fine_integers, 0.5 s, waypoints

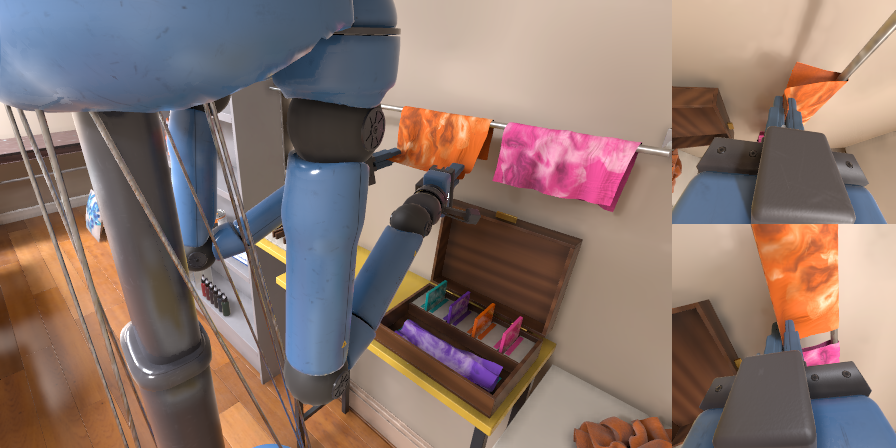R 527 -90 417, 94 26 20, -20 -6 98, 6. L 510 86 417, 94 -28 21, -20 6 98, 6. Base. Camera -202 -582 693, 55 71 -44, 79 -61 1
52739,-8981,41710,9350,12320,15169,618,51032,8596,41709,11581,8628,10597,616,0,0,0

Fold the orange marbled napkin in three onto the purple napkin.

52567,-9025,41793,9327,12311,15181,0,50817,8584,41784,11576,8613,10595,5,-9621,-831,-27
